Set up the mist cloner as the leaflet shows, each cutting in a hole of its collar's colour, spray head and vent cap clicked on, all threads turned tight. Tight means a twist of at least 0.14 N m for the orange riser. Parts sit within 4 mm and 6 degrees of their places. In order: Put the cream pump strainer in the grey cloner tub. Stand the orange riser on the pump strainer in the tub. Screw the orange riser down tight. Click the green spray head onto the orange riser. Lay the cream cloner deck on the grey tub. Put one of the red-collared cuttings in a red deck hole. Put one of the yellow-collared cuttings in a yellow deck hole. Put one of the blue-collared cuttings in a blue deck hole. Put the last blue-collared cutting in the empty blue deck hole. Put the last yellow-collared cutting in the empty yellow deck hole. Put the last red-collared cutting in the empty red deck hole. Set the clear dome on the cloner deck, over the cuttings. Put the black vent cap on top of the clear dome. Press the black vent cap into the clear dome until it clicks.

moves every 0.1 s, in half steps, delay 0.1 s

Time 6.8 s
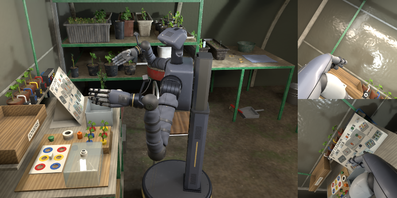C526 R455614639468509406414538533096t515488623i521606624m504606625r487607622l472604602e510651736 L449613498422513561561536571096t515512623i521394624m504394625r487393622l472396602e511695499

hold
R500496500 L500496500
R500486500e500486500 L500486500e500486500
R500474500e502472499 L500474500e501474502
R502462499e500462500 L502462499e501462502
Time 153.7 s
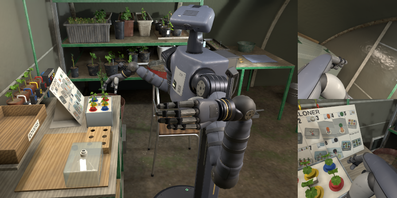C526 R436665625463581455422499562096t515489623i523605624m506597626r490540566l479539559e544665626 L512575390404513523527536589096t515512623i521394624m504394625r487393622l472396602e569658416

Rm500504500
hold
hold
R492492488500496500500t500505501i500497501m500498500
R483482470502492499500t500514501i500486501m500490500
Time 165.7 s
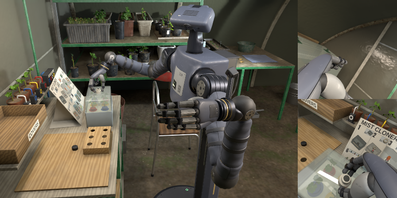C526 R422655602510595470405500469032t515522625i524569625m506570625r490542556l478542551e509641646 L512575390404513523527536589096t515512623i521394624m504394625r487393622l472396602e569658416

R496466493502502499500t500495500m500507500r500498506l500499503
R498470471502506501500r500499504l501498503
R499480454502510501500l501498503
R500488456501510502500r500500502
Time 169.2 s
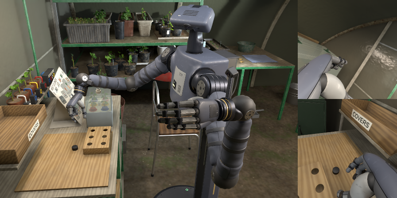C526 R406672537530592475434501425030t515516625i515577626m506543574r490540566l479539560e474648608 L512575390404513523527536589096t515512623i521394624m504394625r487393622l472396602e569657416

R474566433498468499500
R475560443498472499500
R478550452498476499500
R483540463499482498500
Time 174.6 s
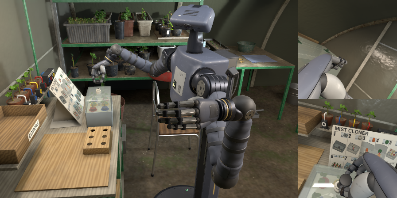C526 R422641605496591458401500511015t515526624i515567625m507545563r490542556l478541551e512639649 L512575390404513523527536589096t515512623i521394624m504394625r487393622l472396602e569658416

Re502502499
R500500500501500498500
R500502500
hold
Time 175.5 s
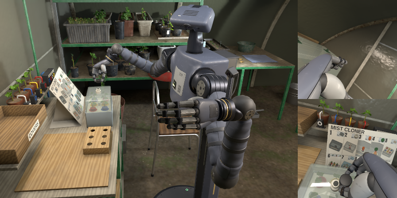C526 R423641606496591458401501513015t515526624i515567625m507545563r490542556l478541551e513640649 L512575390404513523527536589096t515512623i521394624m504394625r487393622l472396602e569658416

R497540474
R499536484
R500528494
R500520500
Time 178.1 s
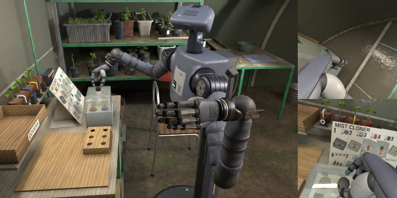C526 R422647602495591458401500513016t515525624i515568626m507543574r490540566l479539560e513643647 L512575390404513523527536589096t515512623i521394624m504394625r487393622l472396602e569658416

Rt500504500i500494500
Rt500505500i501493500
Rt500505500i501493500
Rt500505500i501493500
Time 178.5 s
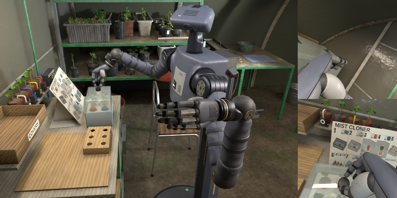C526 R422647602495591458401500513007t515530624i515561626m507543574r490540566l479539560e513643647 L512575390404513523527536589096t515512623i521394624m504394625r487393622l472396602e569658416

Rt500505500i501493500
Rt500505500i501494499
Rt500505500
Rt500505500
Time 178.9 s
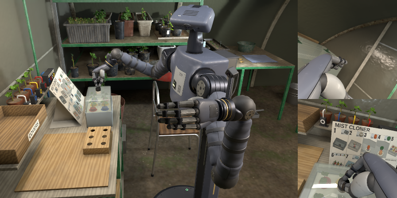C526 R422647602495591458401500513000t515536625i517552626m507543574r490540566l479539560e513642647 L512575390404513523527536589096t515512623i521394624m504394625r487393622l472396602e569658416

Rt500505500
Rt500504499i500497499
Rt501505498i501494498m500500498r500500498l500501498
Rm500500497r500500497l500500498
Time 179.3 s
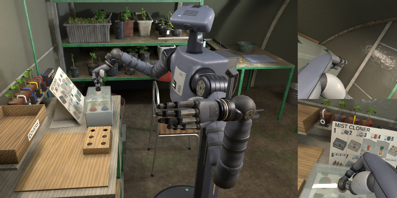C526 R422647602495591458401500513000t515540625i517552626m507543574r490540566l479539560e513643647 L512575390404513523527536589096t515512623i521394624m504394625r487393622l472396602e569658416

R500508500m500500497r500500497l500500497
R500518500m500500497r500500497l500500498
R502526501r500501498l500501498
R505534503t500507498i501493498
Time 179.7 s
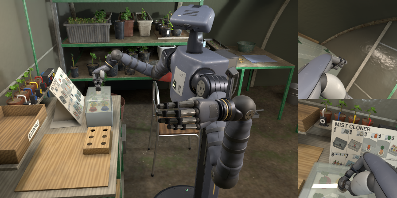C526 R422648602494590458401500513000t516540624i517551625m507543570r490540562l479539556e514643647 L512575390404513523527536589096t515512623i521394624m504394625r487393622l472396602e569658416

R505540503502500499500t499512495i502487495m500501498r500501498l500501499
R503546503t500516493i503483492m500500497r500500497l500501498
R501546504t499516494i503481492m500500497r500500497
Rm500500497r499501497l501501498
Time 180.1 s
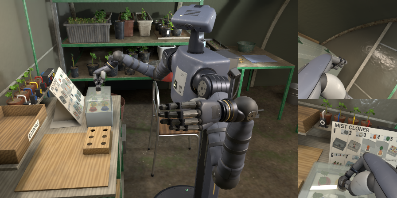C526 R422649602491590458401496513000t518542623i517551626m507544567r490541559l478541554e516645646 L513575389404513523526536589096t515512623i521394624m504394625r487393622l472396602e569658416

Rl500501498
hold
R499544502m500501498r500501498l500500498
R496534501502500491500
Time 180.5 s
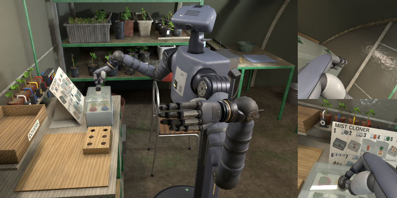C526 R423649602491590458401496513000t518543624i517552626m507544564r490542557l478542552e517645646 L513576389404513523526536589096t515512623i521394624m504394625r487393622l472396602e569658416

R496522501t499514494i503482492r500501499
R496510499t499506497i502491496m500500502r500499502l500499501
R495498497t497489500i499510500m500499506r500498507l501499503
R497496497t497478501i498523500m500497508r500498505l501498507
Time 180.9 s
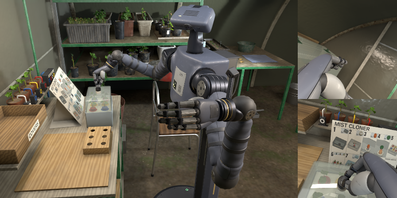C526 R422649602494591458401499513000t518541624i518551625m507545564r490542557l478541552e515644646 L512575390404513523527536589096t515512623i521394624m504394625r487393622l472396602e569658416

Rt498478501i498524500m500499508r500499503l501499504
R502498499t499485500i498515500m500499504r500500502
Rm500501503r500500502l500500502
Rt500498500r500500502
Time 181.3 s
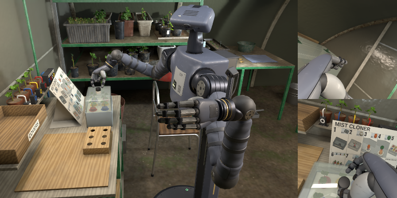C526 R422648602494591458401500513025t515519624i515575625m507542573r490541562l479540556e514643647 L512575390404513523527536589096t515512623i521394624m504394625r487393622l472396602e569657416

Rr500500502
Rr500500502l500500501
Rr500500502
Rl501500501
hold
R500508500
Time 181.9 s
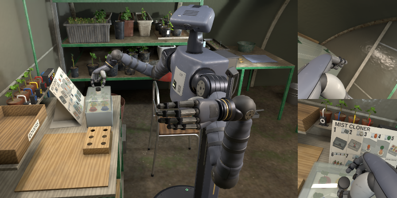C526 R422648602494591458401500513027t515517624i515575625m507543574r490540566l478539559e514643647 L512575390404513523527536589096t515512623i521394624m504394625r487393622l472396602e569657416

R502516499
R502518499
R502516499t500504500i500495500
R500512500t500505500
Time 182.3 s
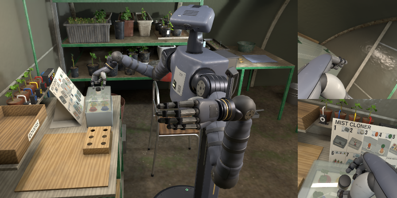C526 R422651602494591458401500513027t515517624i515575625m507543574r490540566l479539559e515645646 L512575390404513523527536589096t515512623i521394624m504394625r487393622l472396602e569657416

Rt500505500i500494500
Rt500504500i500494500
Rt500504500i500494500
Rt500504500i500499500
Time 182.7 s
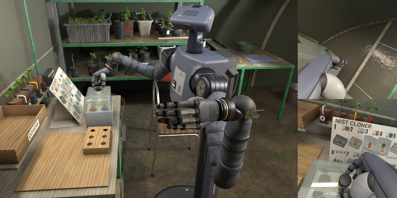C526 R422652602494591458401500513018t515523624i515568626m507543574r490540566l479539559e516645646 L512575390404513523527536589096t515512623i521394624m504394625r487393622l472396602e569657416

Rt500501499i500497499
Rt500507499i501491498m500500499r500500499l500500499
Rt501513497i502484496m500500497r500500497l500500497
Rt501517496i503482495
Rm500500497r500500497l501500497
Rt502518496i503482495m500500497r500500497
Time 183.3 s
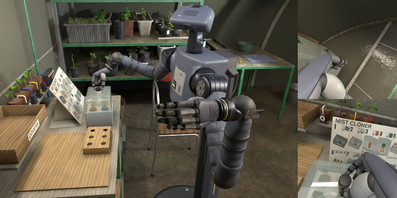C526 R422652602494591458401500513015t515525624i515566625m507543572r490540564l479540557e516645646 L512575390404513523527536589096t515512623i521394624m504394625r487393622l472396602e569658416

R502496499m500500497l500500498
Rm500500497r500500497l500500498
R499496498t502515496i502485495m500500497l500500498
Rt501510497i501490497m500500497r500501497l500501498
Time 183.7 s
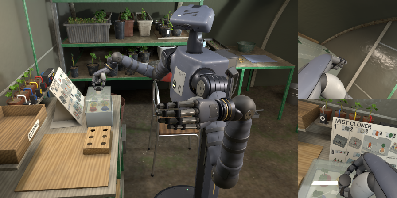C526 R422652602494591458401500513015t515525625i516566626m507543568r490540560l479540554e516645646 L512575390404513523527536589096t515512623i521394624m504394625r487393622l472396602e569658416

R500498500t501508498i500492498m500500497l500501498
Rm500501498
Rt501506499i501494499r500501499
R500502500t501502500i501498500m500500501r500500501
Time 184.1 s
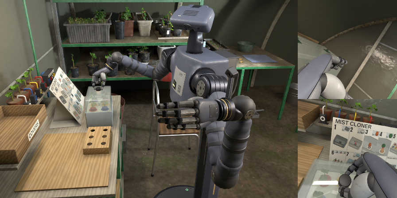C526 R422652602494591458401500513016t515524624i515566626m507544564r490541557l479541552e516645646 L512575390404513523527536589096t515512623i521394624m504394625r487393622l472396602e569658416

R500504500t500499500i501500500l500500501
Rt500498500i500502500
Rt500497500i500503500
Rt500496500i500504500
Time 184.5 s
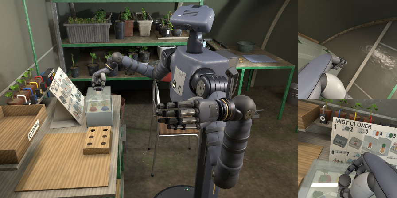C526 R422652601494591458401500513018t515523624i515568626m507544565r490541558l478541552e516645646 L512575390404513523527536589096t515512623i521394624m504394625r487393622l472396602e569657416

R501498502t500497500m500499504r500500502l501499502
R502490506t500490500i500511500m500500506l501499504
R501476512t500492500m499500506l500499503
R504456528i500507499m499500505r500500502l500500503
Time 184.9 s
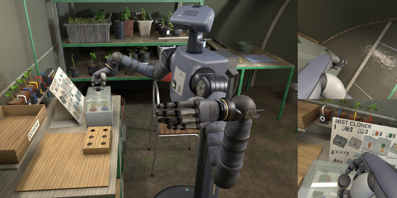C526 R422651602494591458401500513026t515517625i515574626m507543569r490541560l479540555e516645646 L512575390404513523527536589096t515512623i521394624m504394625r487393622l472396602e569658416

R507442546l500500503
R509436566r500500502l500500502
R511434582r500500502l500500502
R511434588
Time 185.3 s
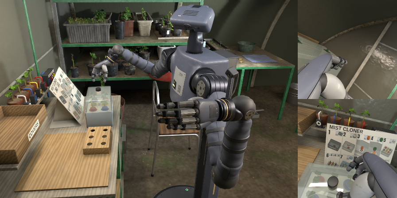C526 R423640611494591458401499513035t515512624i515581625m506543574r490541562l478539558e515641649 L512575390404513523527536589096t515512623i521394624m504394625r487393622l472396602e569658416

R510438585r499500502
R509452566
R506468542r500500502
R502484520
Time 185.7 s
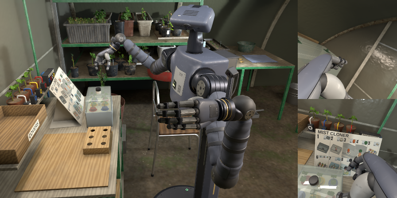C526 R426627629494590458401500513036t515511624i515581625m506543574r490541565l478539559e514635652 L512575390404513523527536589096t515512623i521394624m504394625r487393622l472396602e569658416

Rr500499501
R500500500
hold
hold
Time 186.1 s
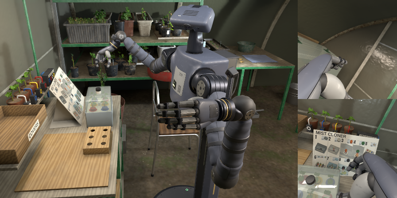C526 R426625631494591458401500513036t515511624i515581625m506543574r490540566l478539559e514634652 L512575390404513523527536589096t515512623i521394624m504394625r487393622l472396602e569658416

hold
hold
hold
hold
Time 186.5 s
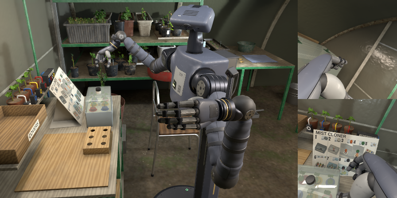C526 R426625631494591458401500513036t515511624i515581625m506543574r490540566l478539559e514634652 L512575390404513523527536589096t515512623i521394624m504394625r487393622l472396602e569658416

hold
hold
hold
hold
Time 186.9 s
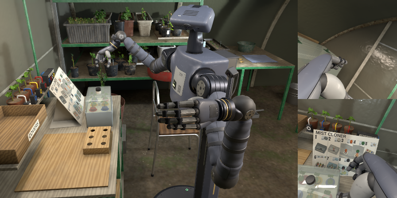C526 R426625631494591458401500513036t515511624i515581625m506543574r490540566l478539559e514634652 L512575390404513523527536589096t515512623i521394624m504394625r487393622l472396602e569658416

done
